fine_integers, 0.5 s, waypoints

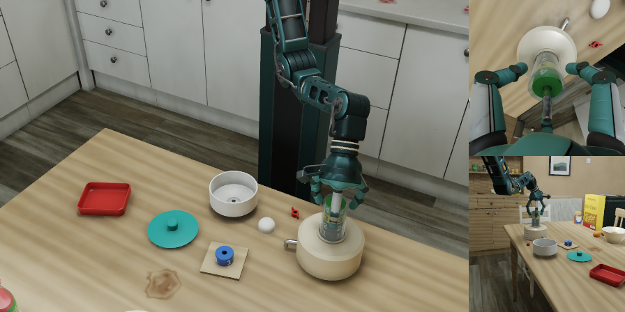R 407 383 171, 0 0 -100, -94 -33 0, 72, tips 0 -45 152, 38 22 152, -38 22 153. Camera 1231 670 1009, -64 -44 -63, -56 83 -1
40682,38301,17081,25633,-18094,-18,7190,0,-4490,15248,3811,2200,15230,-3798,2193,15254

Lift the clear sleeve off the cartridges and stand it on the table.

40681,38301,15881,25643,-18119,-27,6813,0,-4190,15248,3611,2100,15230,-3498,2093,15254
